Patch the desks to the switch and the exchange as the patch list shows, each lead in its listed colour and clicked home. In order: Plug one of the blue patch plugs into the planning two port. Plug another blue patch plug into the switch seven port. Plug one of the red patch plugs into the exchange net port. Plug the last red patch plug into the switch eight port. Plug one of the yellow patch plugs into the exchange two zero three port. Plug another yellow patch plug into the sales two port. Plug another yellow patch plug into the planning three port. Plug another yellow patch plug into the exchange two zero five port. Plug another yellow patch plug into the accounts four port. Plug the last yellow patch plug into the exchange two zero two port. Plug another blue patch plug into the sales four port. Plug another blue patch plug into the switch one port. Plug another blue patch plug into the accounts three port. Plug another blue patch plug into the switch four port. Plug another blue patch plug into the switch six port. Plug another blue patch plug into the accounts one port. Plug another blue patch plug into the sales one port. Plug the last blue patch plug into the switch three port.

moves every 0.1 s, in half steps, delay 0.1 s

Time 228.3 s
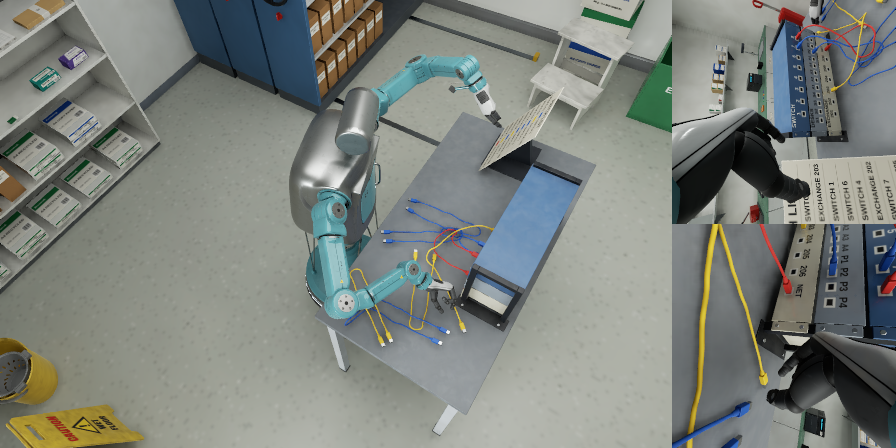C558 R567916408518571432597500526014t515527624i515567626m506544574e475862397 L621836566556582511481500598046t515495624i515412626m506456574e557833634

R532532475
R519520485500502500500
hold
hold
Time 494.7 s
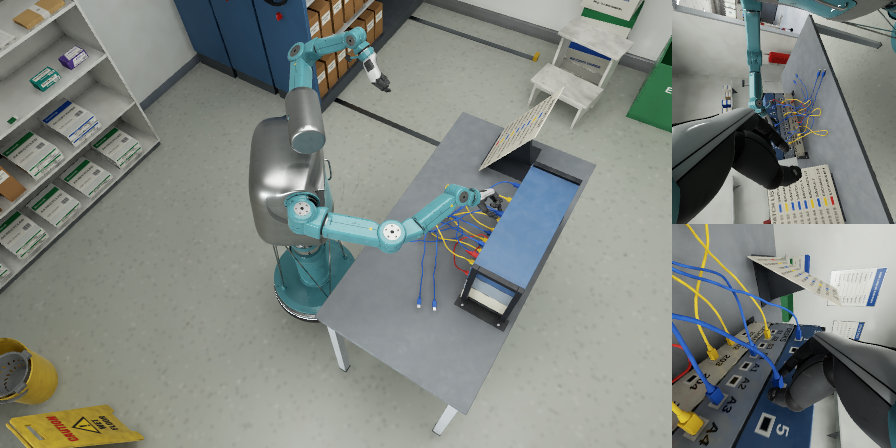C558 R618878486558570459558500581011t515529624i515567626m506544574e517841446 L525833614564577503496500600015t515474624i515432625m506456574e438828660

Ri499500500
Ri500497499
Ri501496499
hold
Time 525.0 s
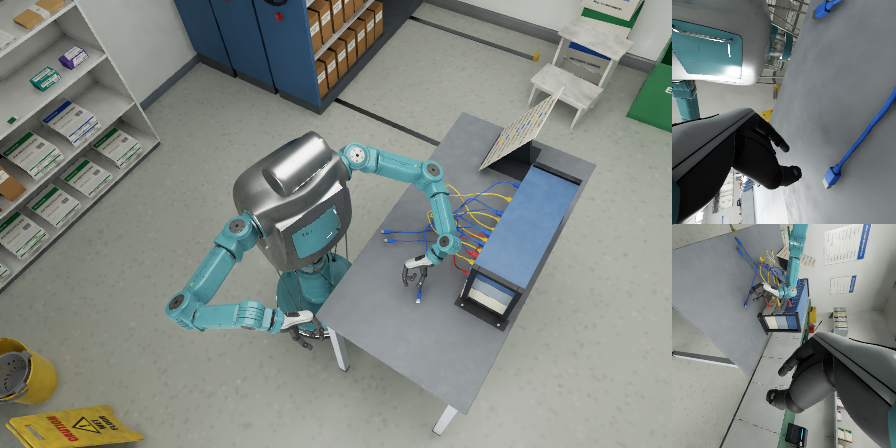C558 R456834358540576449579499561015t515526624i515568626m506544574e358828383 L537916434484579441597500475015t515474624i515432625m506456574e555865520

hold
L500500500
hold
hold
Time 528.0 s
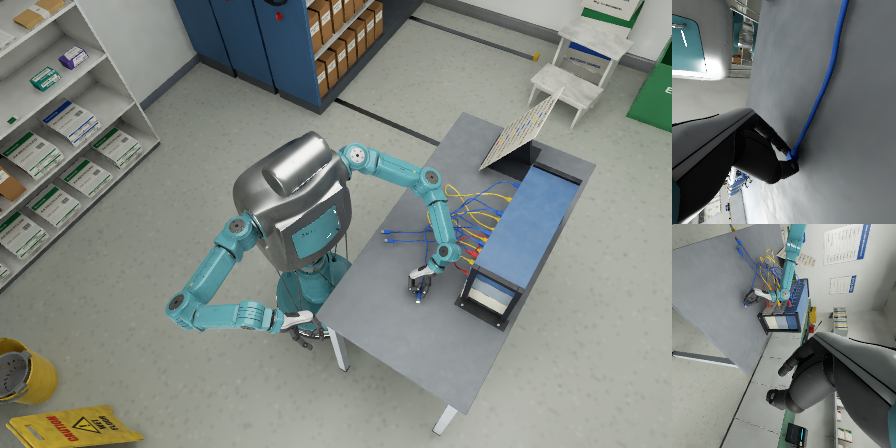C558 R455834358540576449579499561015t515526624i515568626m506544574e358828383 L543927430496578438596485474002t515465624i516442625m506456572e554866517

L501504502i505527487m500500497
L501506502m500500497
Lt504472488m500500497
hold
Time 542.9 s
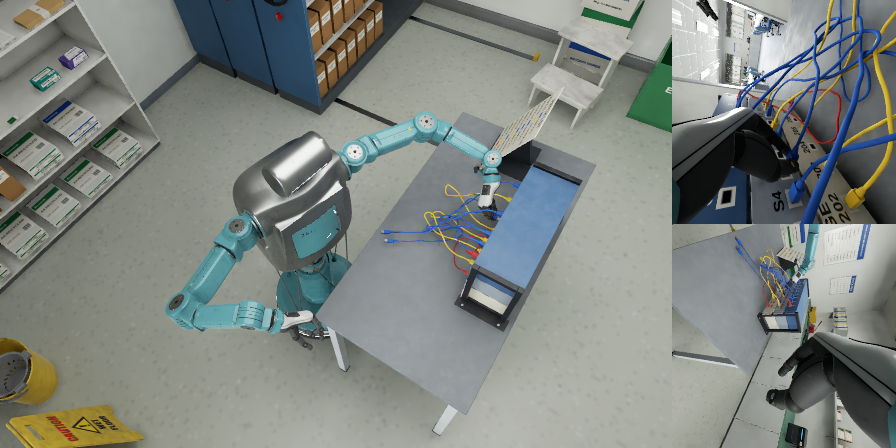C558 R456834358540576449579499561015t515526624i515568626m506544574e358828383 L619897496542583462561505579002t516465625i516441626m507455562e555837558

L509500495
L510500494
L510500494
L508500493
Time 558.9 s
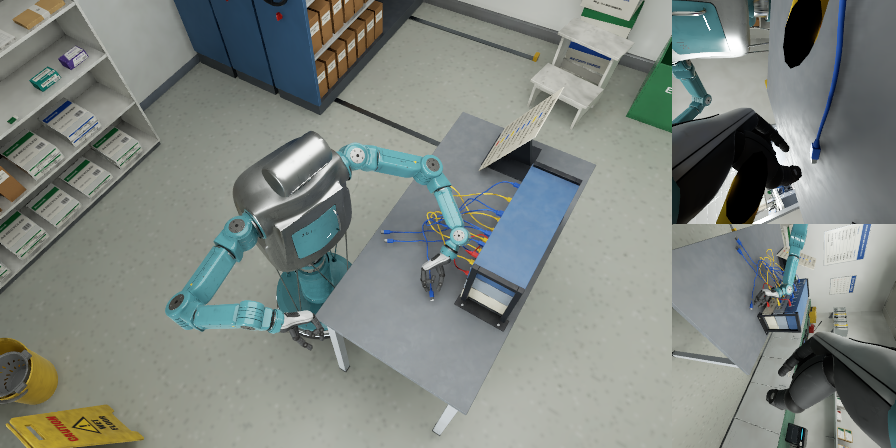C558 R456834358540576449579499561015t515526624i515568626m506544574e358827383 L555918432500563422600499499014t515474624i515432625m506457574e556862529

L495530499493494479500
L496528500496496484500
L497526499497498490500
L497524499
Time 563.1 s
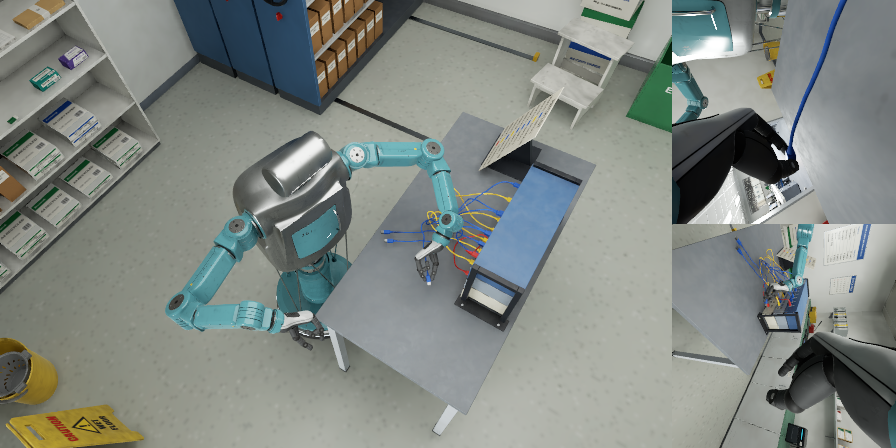C558 R456834358540576449579499561015t515526624i515568626m506544574e358827383 L549894436508560421599490502002t516465624i516440625m506455562e559849541

L496398505502504511500t502477491i504523490e506468503
L519410489503504512500t503475489i504525488e510476481
L536420479504502511500t503474489i502527487e510486462
L535428477502502508500t503476490i503525489e509488460
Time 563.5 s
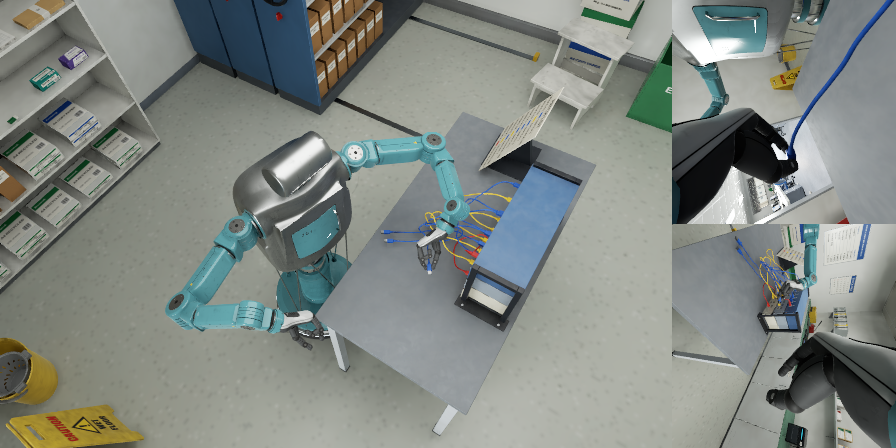C558 R456834358540576449579499561015t515526624i515568626m506544574e358828383 L552875435502562422600497500001t516464624i516441625m506455563e561844538

L525434483501502506500t502483494i503518493e507484468
L513440490t502489496i502511496m500499499
L507454496
L503476498i502512496
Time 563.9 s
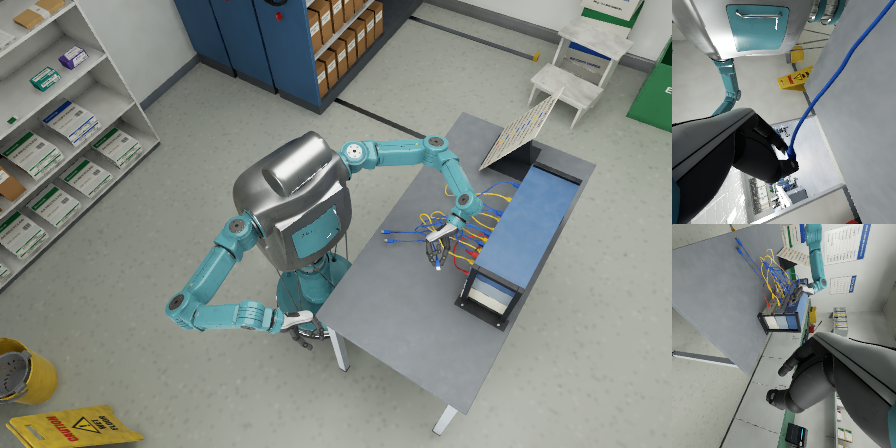C558 R456834358540576449579499561015t515526624i515568626m506544574e358827383 L555862432499563422600500499002t516465624i516440625m507455562e562841534

hold
hold
hold
hold
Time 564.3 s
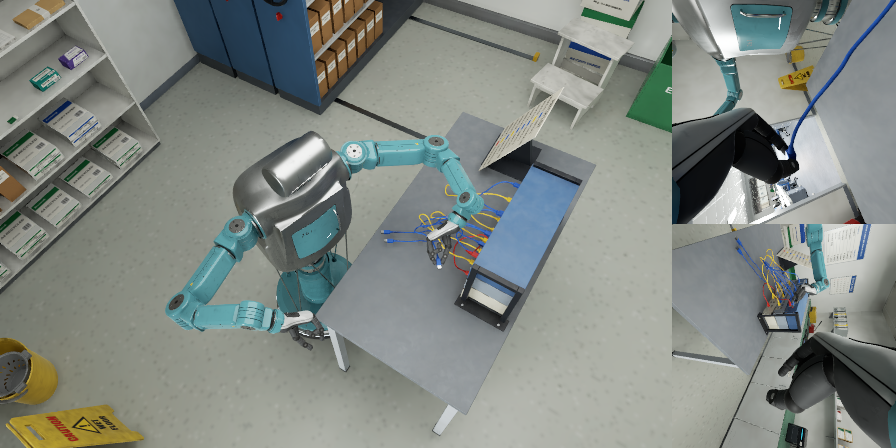C558 R456834358540576449579499561015t515526624i515568626m506544574e358827383 L556861432500563422600500499003t517465624i516440625m507454562e562840533

hold
L498502501
hold
Lt500489497m500501501
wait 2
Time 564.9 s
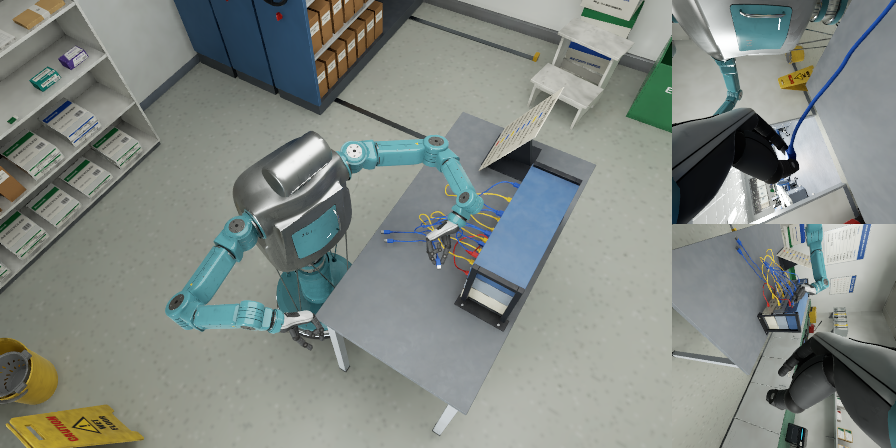C558 R456834358540576449579499561015t515526624i515568626m506544574e358827383 L555862432500563422600500499003t516465624i516440625m507455562e562841534

hold
hold
B498498506
B493492519
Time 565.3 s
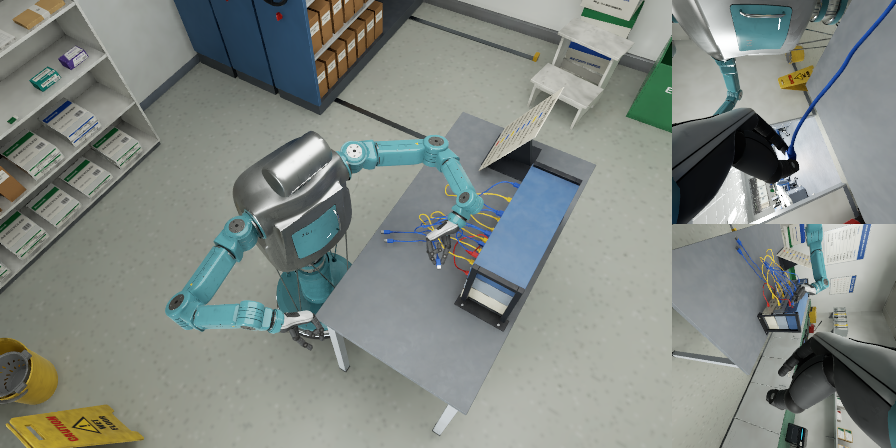C558 R456834358540576449579499561015t515526624i515568626m506544574e358827383 L555862433500563422600500500002t516465624i516440625m507455563e561841534

B487485536
B482479551
B480475560
B479474562
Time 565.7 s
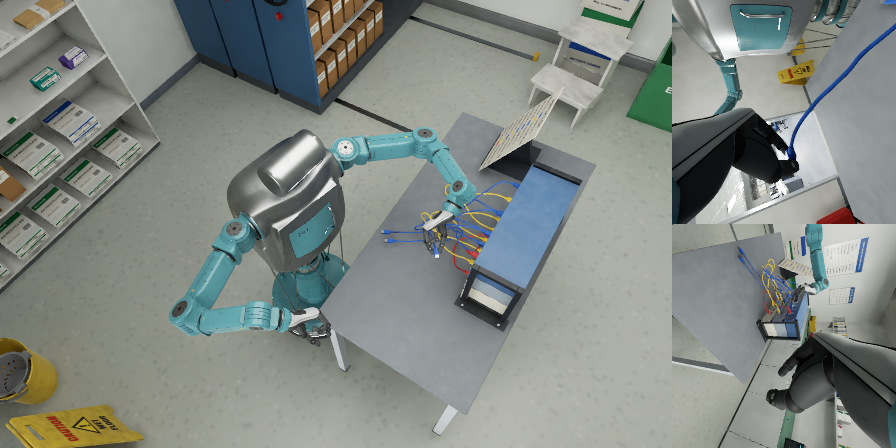C558 R464834363546576454571499571015t515526624i515568626m506544574e365827374 L554861449509563423599500512002t516465624i516440625m507455563e544841553

B481476557
B484480547
L502500499 B489487532
B495495514
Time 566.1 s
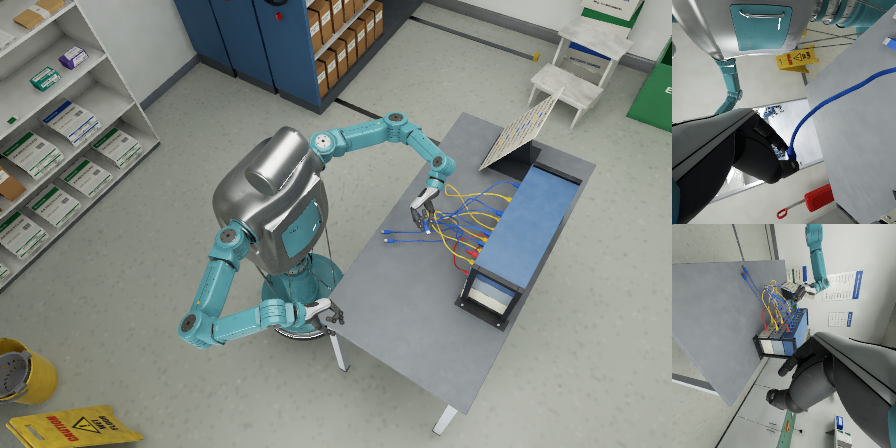C558 R473834370553576462559499581015t515526624i515568626m506544574e373827366 L547861469522563425596500528002t516465624i516440625m507455563e524841569

hold
hold
hold
hold
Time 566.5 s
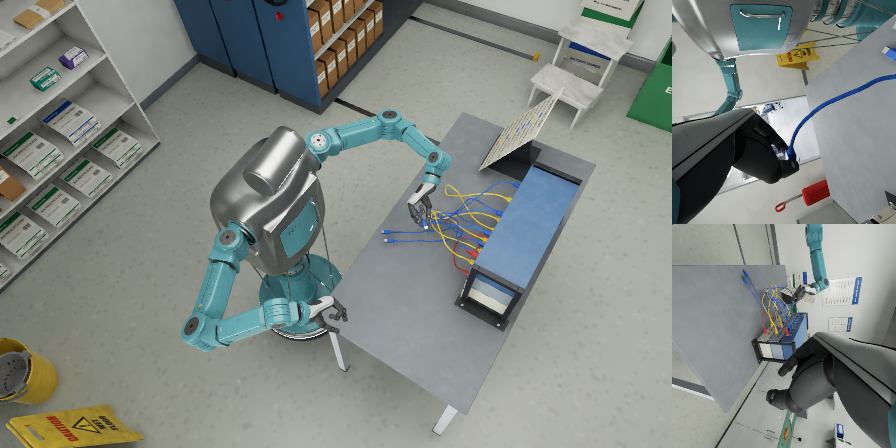C558 R474834371554576463558499582015t515526624i515568626m506544574e373827366 L547862471523563426596500529002t516465624i516440625m507455563e524841569

hold
hold
hold
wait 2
L500478500
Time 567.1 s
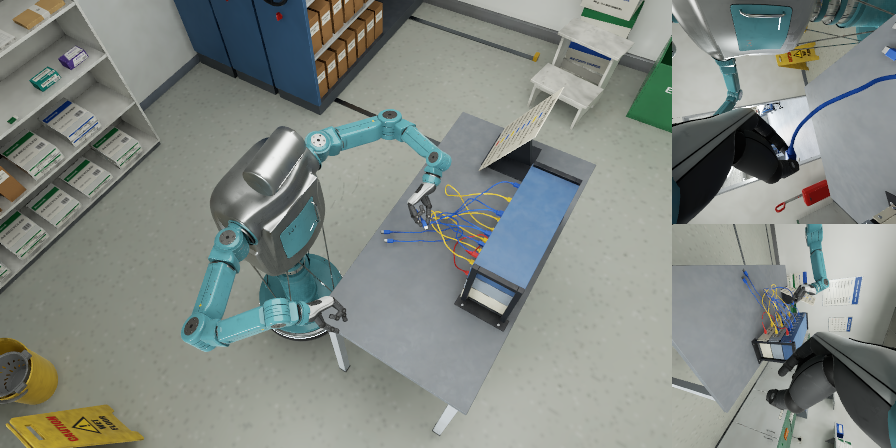C558 R474834371554576463558499582015t515526624i515568626m506544574e373827366 L547861471523563426596500529002t516465624i516440625m507455563e523841569

L501454502
L501436502
L502426503
L507412508498498497500
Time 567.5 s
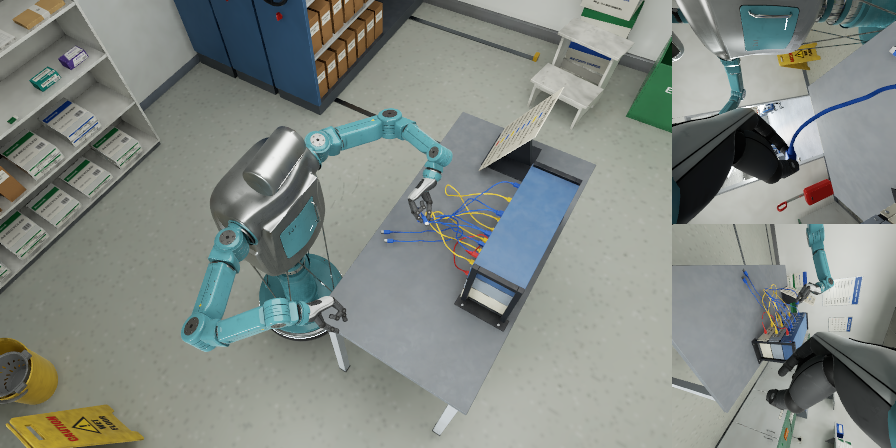C558 R474834371554576463558499582015t515526624i515568626m506544574e373827366 L547851471523563426596500529002t516465624i516440625m507455563e524837568

L507406512497494490500e501460502
L508412518494488481500
L511426524491484473500
L513446527491482468500t499487495i502514495
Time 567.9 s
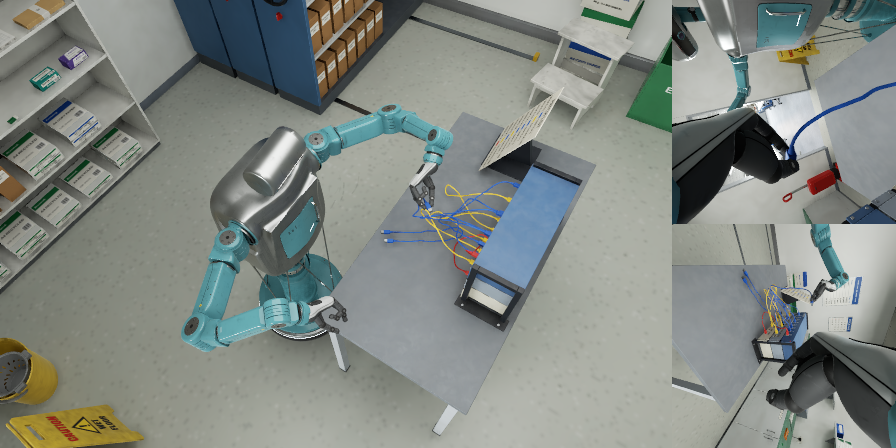C558 R474834370554576463558499582015t515526624i515568626m506544574e373828366 L550832474533558425593491535002t516465624i516440625m507455563e523830571

L515464526493480467500t499488496i502512496
L516482528497480467500
L517492529500482468500
L517502529502482467500
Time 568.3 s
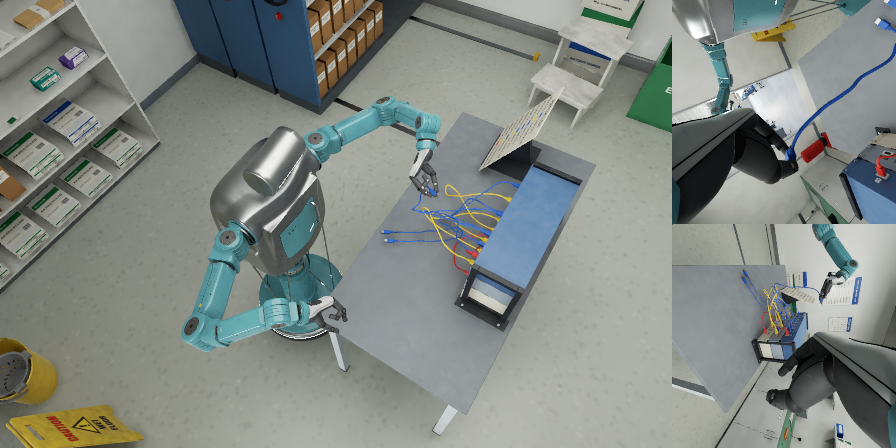C558 R474834371554576463558499582015t515526624i515568626m506544574e373828366 L554825480556544430583471548002t515465624i516440625m507455563e519829579

L519510528504482467500
L519514528507482468500
L520518527510482469500
L520522527513482470500
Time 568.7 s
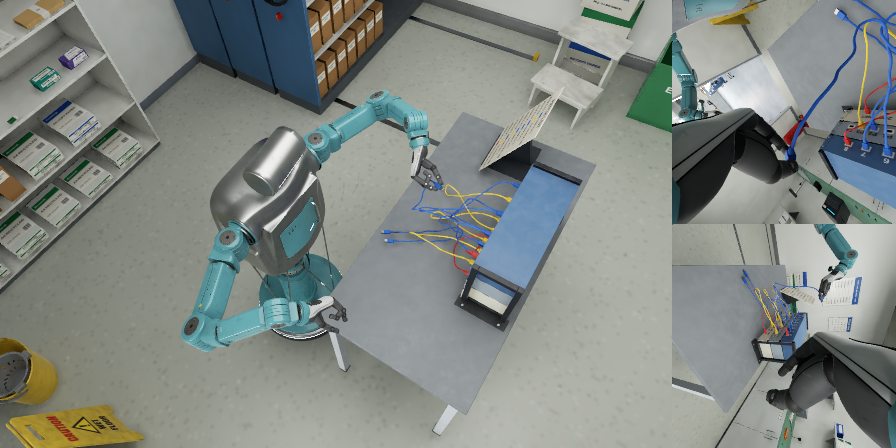C558 R474834371554576463558499582015t515526624i515568626m506544574e373828366 L558827487574531440567451557002t515465624i516440625m507455563e514829586

L522524526514480471500
L523526524516480472500
L523528524518482471500t501489497
L525530523520482475500
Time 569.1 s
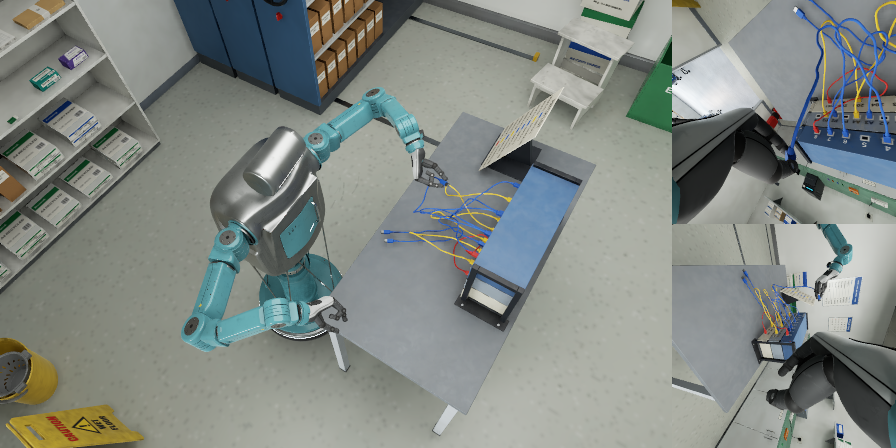C558 R474834371554576463558499582015t515526624i515568626m506544574e373828366 L564831493586519454546433558002t515465624i516440625m507455563e512830589

L525532523521480476500
L526538522524480477500
L529540523525482479500
L531544522527482482500t501487495i502514495
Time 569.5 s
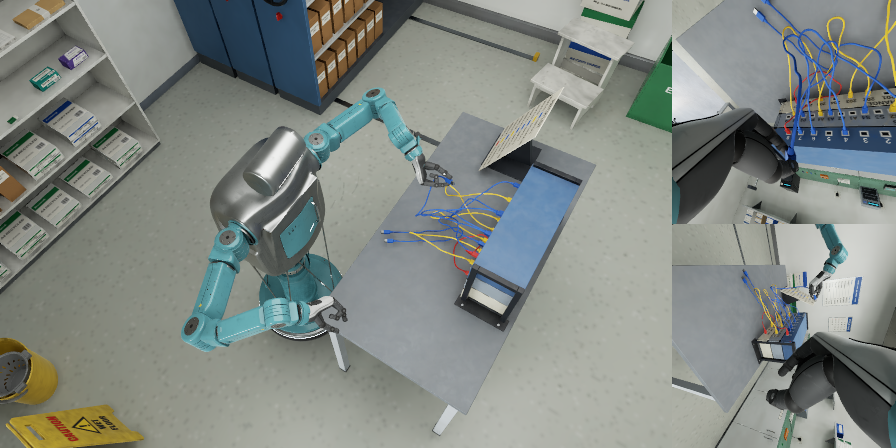C558 R474834371554576463558499582015t515526624i515568626m506544574e373828366 L570838498594509468525418551002t515465624i516440625m507455563e512831588

L533548521529480483500t501488496i502512496
L535554521530480485500t502486495i503515495
L538556522530480488500t502483494i503518493
L541564520532480491500t502480493i504521492e522512466
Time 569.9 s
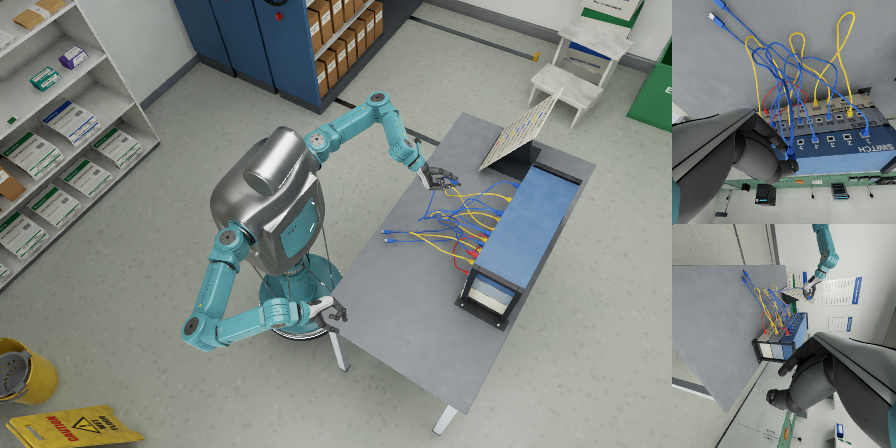C558 R474834371554576463558499582015t515526624i515568626m506544574e373828366 L577849503598503483508406534002t516465624i516440625m507455563e516834584

L546570515533480493500t502478491i504523490
L551576508532482495500t502476490i504526488
L558584501531482498500t503475489i503527487
L563586494525484499500
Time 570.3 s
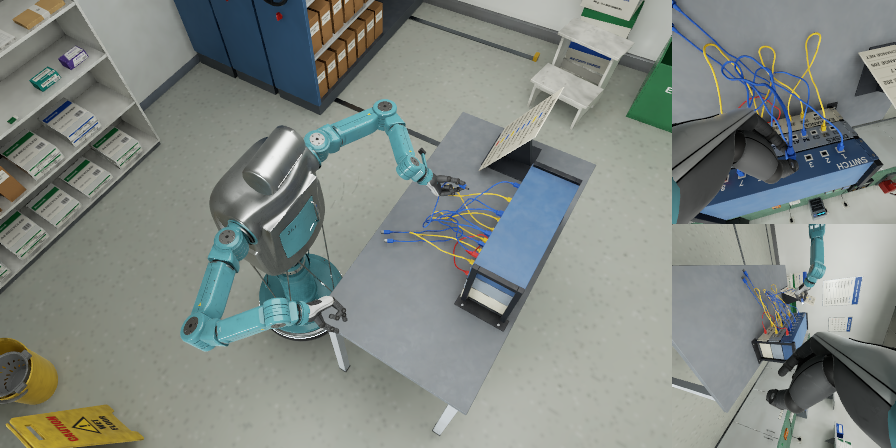C558 R474834371554576463558499582015t515526624i515568626m506544574e373827366 L588864507600500497501401512001t516464624i516441625m507455563e522839573

L565586485519488501500
L564582479512494500500
L562578476
L557570474
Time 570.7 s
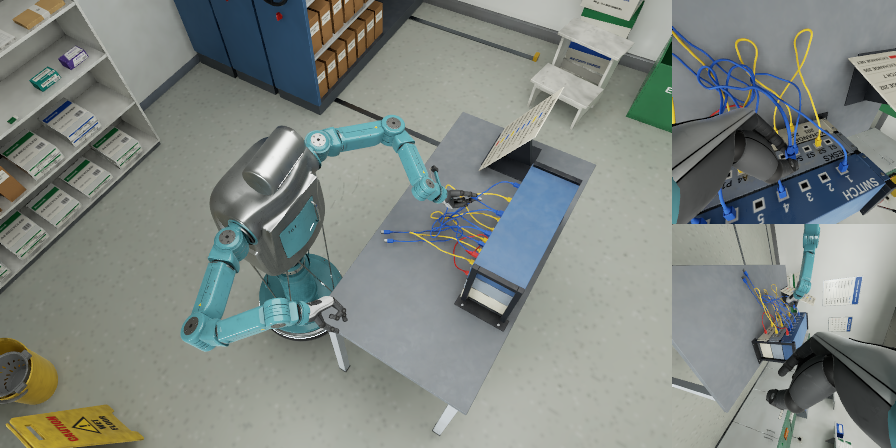C558 R474834371554576463558499582015t515526624i515568626m506544574e373827366 L601881504600499504499400500001t516464624i516441625m507455563e526847560

L550562474
L542554473t502473488
L539546475
L531538478
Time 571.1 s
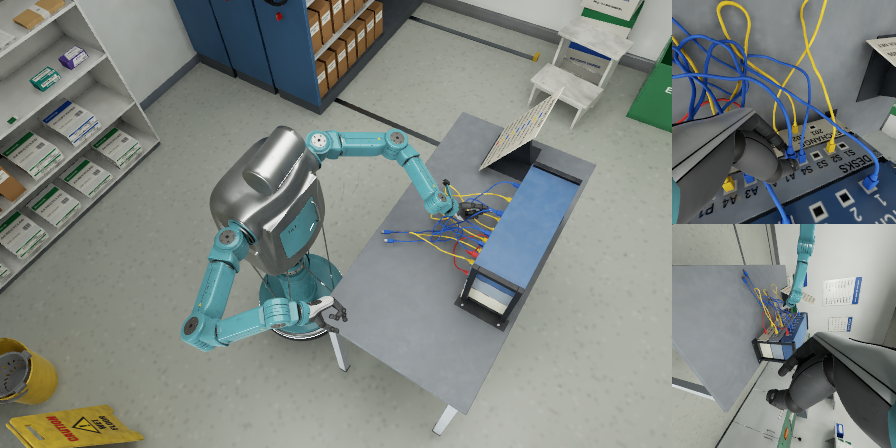C558 R474834371554576463558499582015t515526624i515568626m506544574e373827366 L612894498600499504499400499001t516464624i516441625m507455563e527852548

L524530482
L515516489
L505506497t502480492i504521491
Lt501487496i502514495m500499499
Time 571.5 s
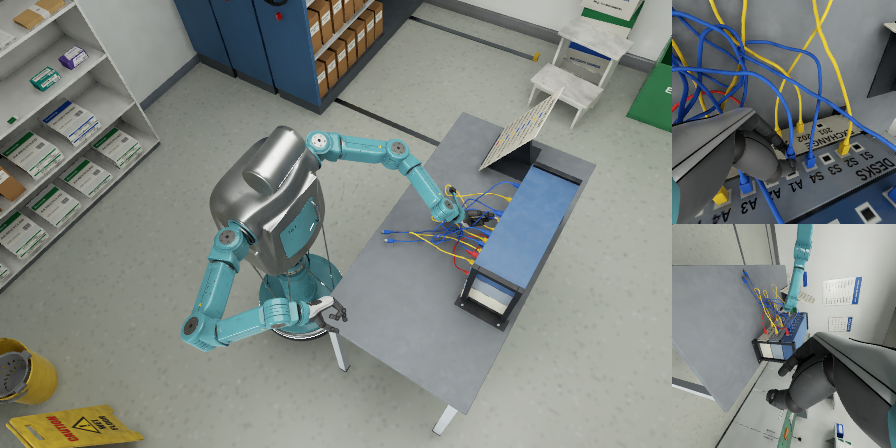C558 R474834371554576463558499582015t515526624i515568626m506544574e373827366 L616899495600500504500400500001t515464624i516440625m507455563e527854543

Lt501488496i502513496
hold
Lm500500501
L501500497
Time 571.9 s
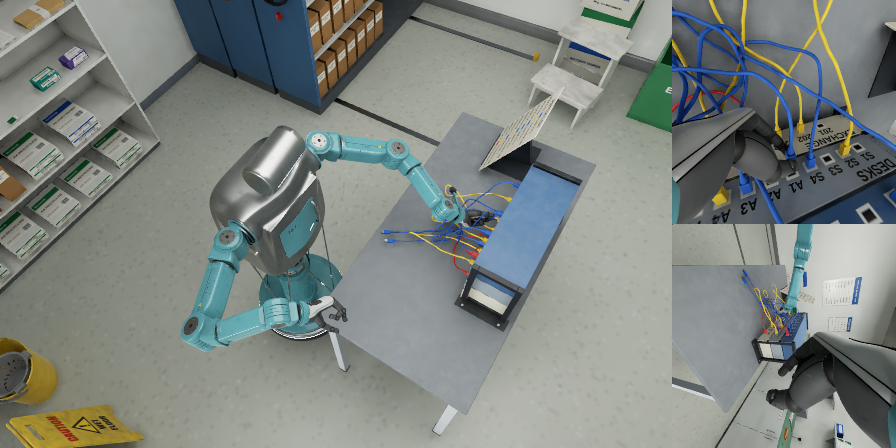C558 R474834371554576463558499582015t515526624i515568626m506544574e373827366 L616899495600500504500400500002t515464624i515440626m507454562e527854543

L502500496
hold
hold
hold
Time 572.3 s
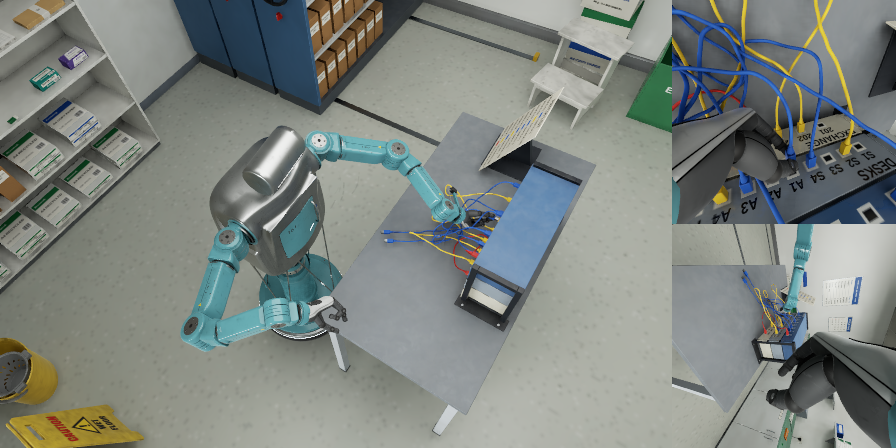C558 R474834371554576463558499582015t515526624i515568626m506544574e373827366 L616899495600500504500400500002t515464624i515440626m507455563e527854543

L488480500e506484515
L477458500
L468442500t501486496i502515495
L462434499t501483494i503518493
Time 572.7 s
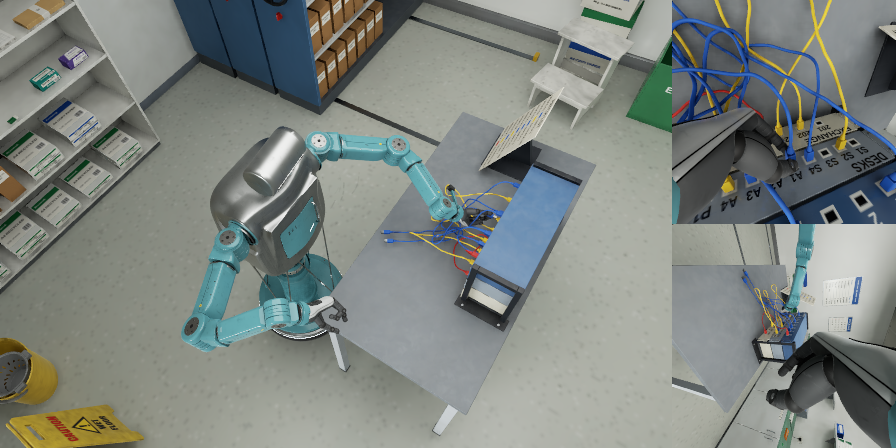C558 R474834371554576463558499582015t515526624i515568626m506544574e373828366 L612892495600500503500400500002t515464624i515440626m507455563e528850547

L457422497t502480493i504521492
L452414497t502478491i504523490
L447408496498498501500t503475490i505526489
L444406495496498500500t503473488i502528487
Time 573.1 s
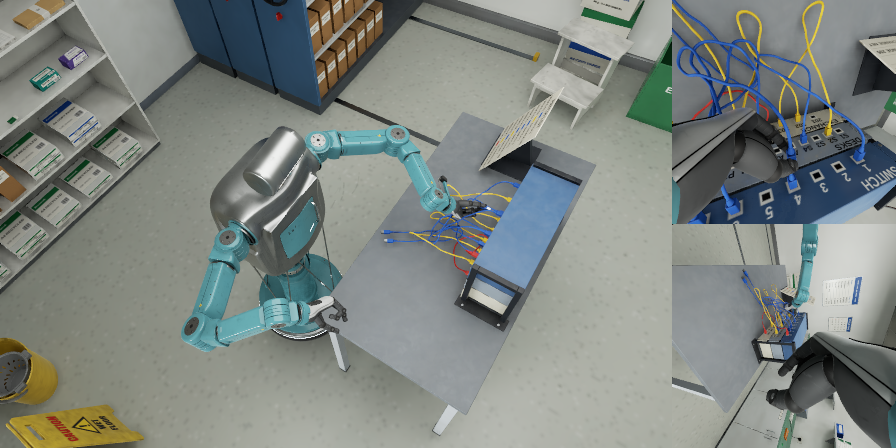C558 R474834371554576463558499582015t515526624i515568626m506544574e373828366 L602875494600500504500400501000t513463624i522441626m507455563e528844554

L441404494493500500500
L441406494490500499500
L442408492486498499500
L441408490481498499500
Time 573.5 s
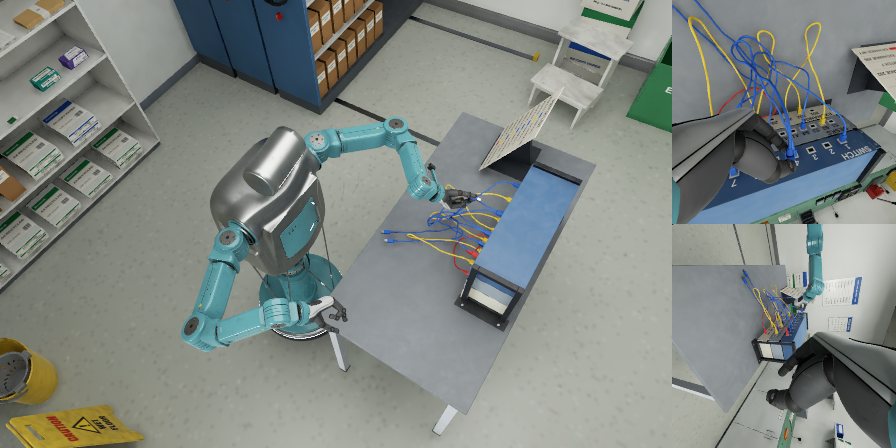C558 R474834371554576463558499582015t515526624i515568626m506544574e373828366 L590855493600500504500400508001t513464624i516440626m507455563e528837558

L438410485474498499500e500466507
L439416482470498501500
L445432481467498503500
L455454478464500505500
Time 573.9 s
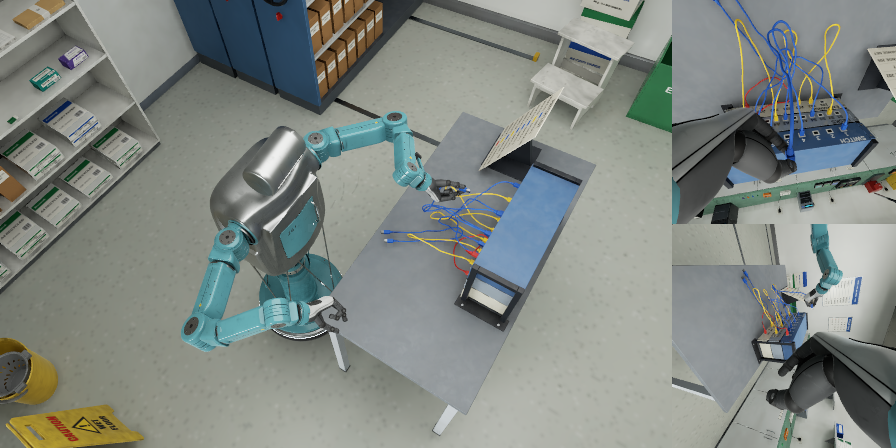C558 R474834371554576463558499582015t515526624i515568626m506544574e373827366 L577838489600502504500404529001t513464624i516440626m507455563e528831558

L467476475462500506500
L474492475462498506500t504479492i503522491m500500499
L479502475463498508500t503487496i502515495
L481508474464500509500t503488496i503514495
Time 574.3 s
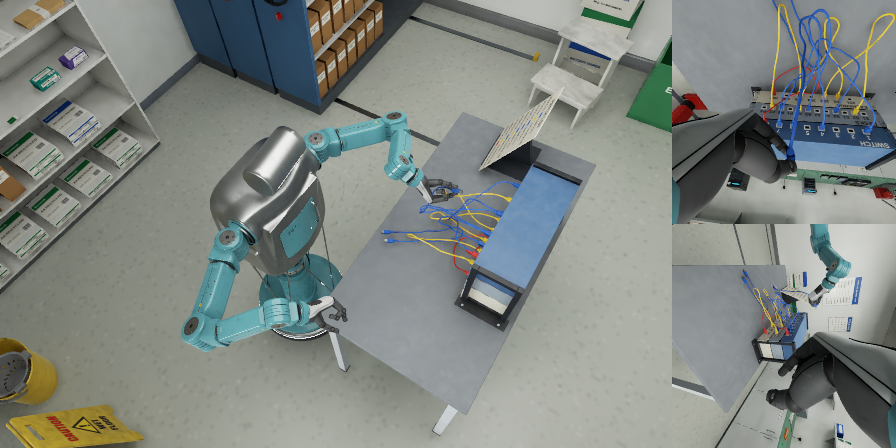C558 R474834371554576463558499582015t515526624i515568626m506544574e373827366 L571836484600507504504416554002t513464624i515440626m507455562e528833558

L483514475465500511500
L484518477466500513500
L486520476465500515500
L486524476466500517500
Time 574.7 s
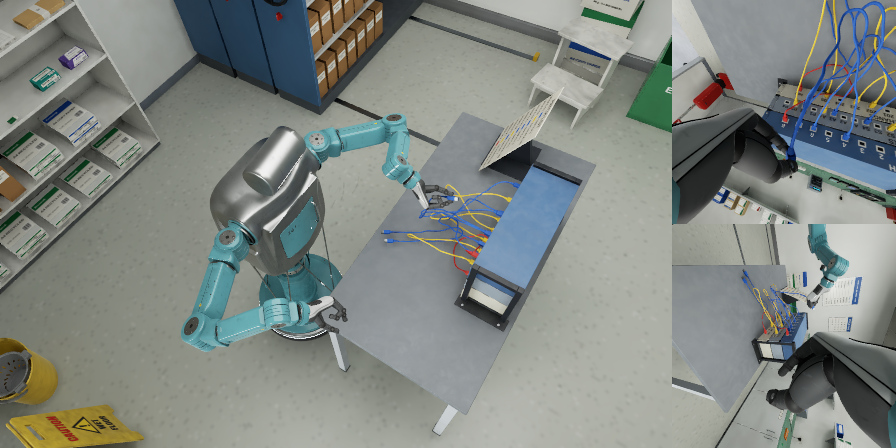C558 R474834371554576463558499582015t515526624i515568626m506544574e373827366 L567840478598518501511434574002t514465624i517440626m507455562e527836560

L486528476466500517500
L486530476467500519500
L486536476470500520500
L488540475471500521500
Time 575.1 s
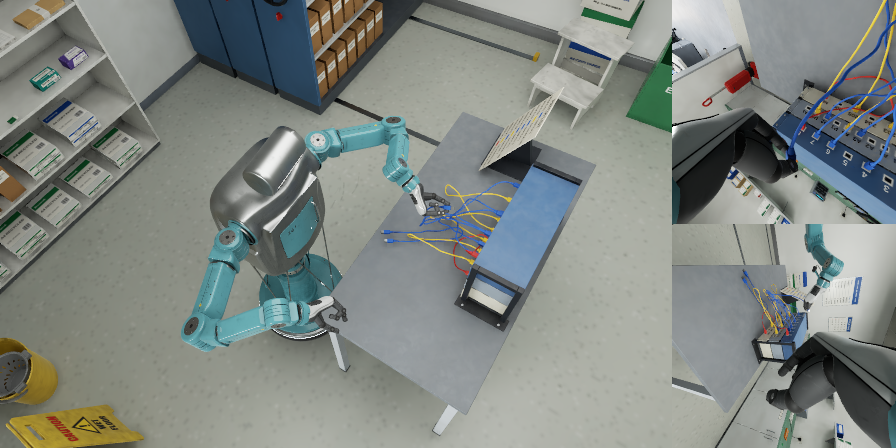C558 R474834371554576463558499582015t515526624i515568626m506544574e373827366 L564847473595531496518455587002t514465624i517440626m507455562e526842561

L490548474470500524500t500487496m500500501
L490556471470500524500
L493570472473498525500
L496584472474500524500e487538510
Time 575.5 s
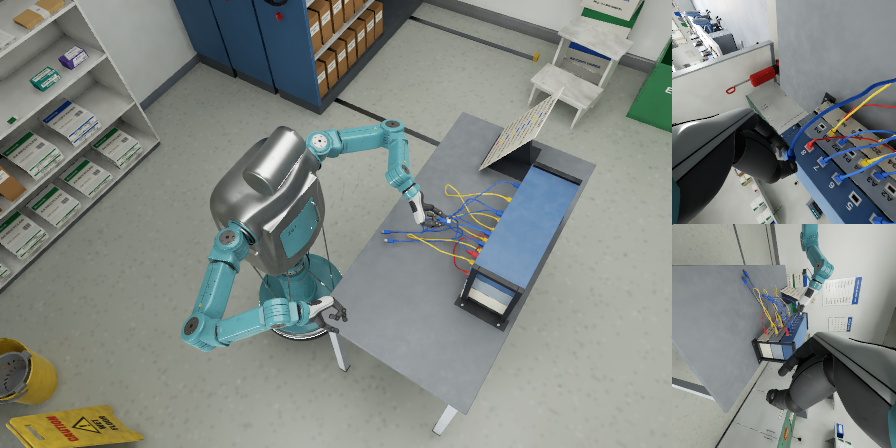C558 R474834371554576463558499582015t515526624i515568626m506544574e373827366 L562859467588546489523478595002t513465624i517441626m507455563e524849563

L498596473477500525500e486540508
L502602476481500523500t503485495i501514495
L504604479485500518500t503486496i501513496
L508604482487500514500t503485495i501514495
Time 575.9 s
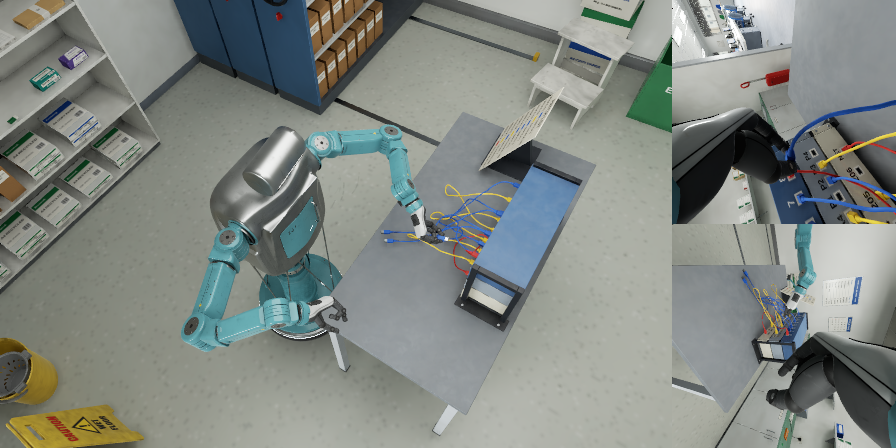C558 R474834371554576463558499582015t515526624i515568626m506544574e373827366 L562881461580557482525496597002t512465624i516441625m507455563e521858563

L509604483489500513500t503482494i503517494
L510604485491500512500t503485495i503515495
L511602487495500507500t503482494i503518493
L510598490t503480493i503520492
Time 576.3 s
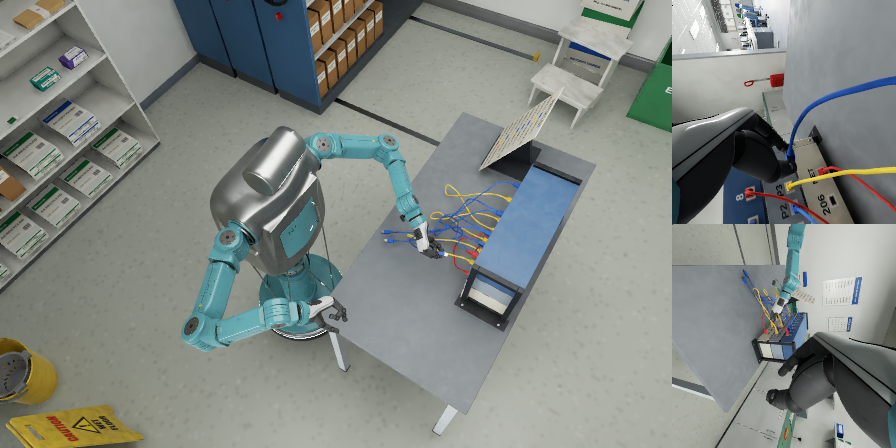C558 R474834371554576463558499582015t515526624i515568626m506544574e373827366 L564903458575563478525505597002t513464624i516440626m507455563e517868561

L508588491t504477491i504523490
L508576491t504474489i504525488
L507566492t504476490i505524489
L506558494t504479492i504521492m500500499
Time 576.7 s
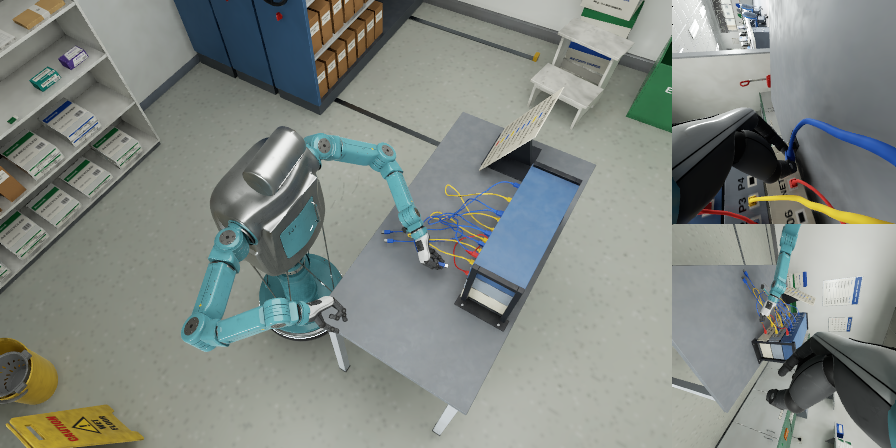C558 R474834371554576463558499582015t515526624i515568626m506544574e373827366 L566920456575563478525505597001t512464624i517441625m507455563e514875556

L507548496t503486496i501513496
L505538497t504487496i502512496
L503522498
hold
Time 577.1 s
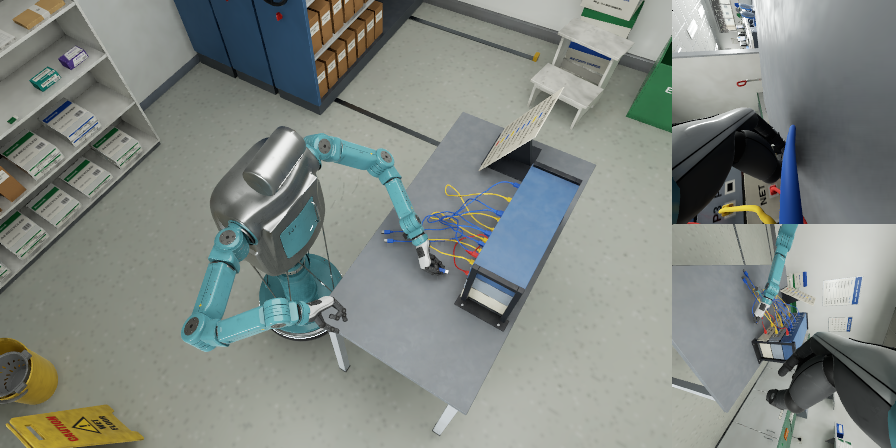C558 R474834371554576463558499582015t515526624i515568626m506544574e373827366 L567928455575563478525505597002t512465624i516440626m507455562e512879553

L500500500
hold
hold
Lt502490497i501510497
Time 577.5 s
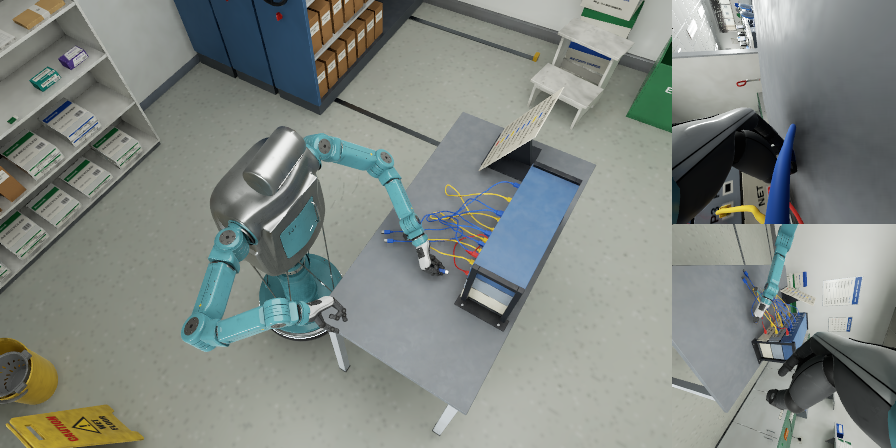C558 R474834371554576463558499582015t515526624i515568626m506544574e373827366 L567928455575563478525505597002t512465624i516440626m507455562e512879553

Lt501496499i501503499
Lt500501500i500499500
Lt500501500i500499500
Lt500502500i499498500
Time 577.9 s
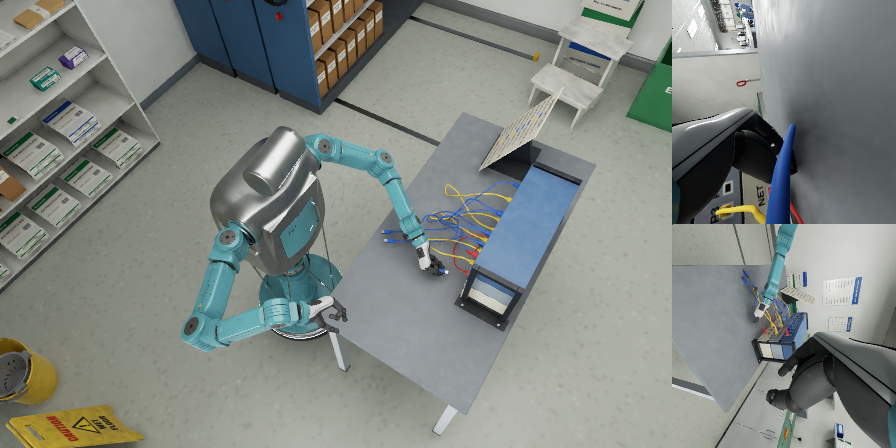C558 R474834371554576463558499582015t515526624i515568626m506544574e373827366 L567928455575563478525505597005t512466624i516439626m507455562e512879553

Lt500502500
Lt501506500i500495500m500500502
Lt502507500i500494500m500503504
Li500496500m500501505
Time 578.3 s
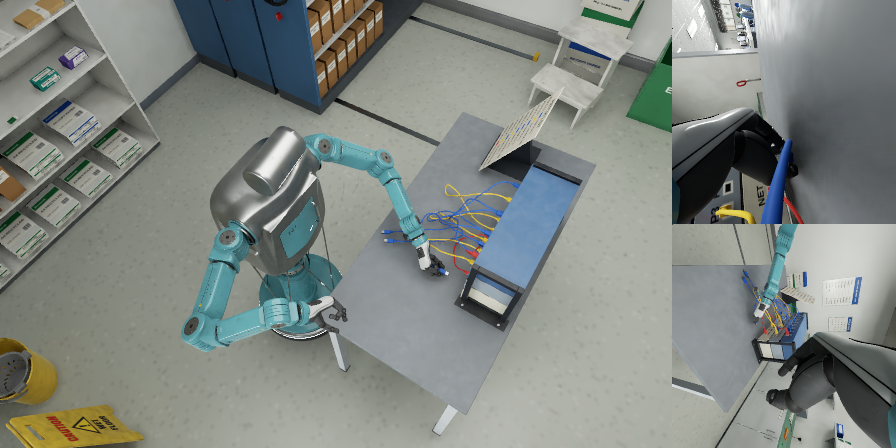C558 R474834371554576463558499582015t515526624i515568626m506544574e373827366 L567928455575563478525505597011t513471624i516435626m507455564e512879553

Lt502503500m500501508
hold
Lt501500500
Lm499500502
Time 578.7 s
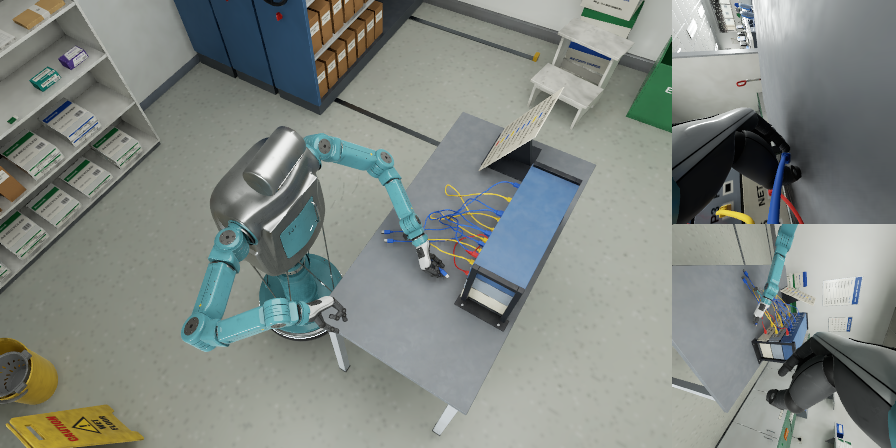C558 R474834371554576463558499582015t515526624i515568626m506544574e373827366 L567928455575563478525505597014t514474624i516433626m507456571e512879553

Lm499500502
Lm500500502
Lm500500502
L500496500
L500474500
L500450500
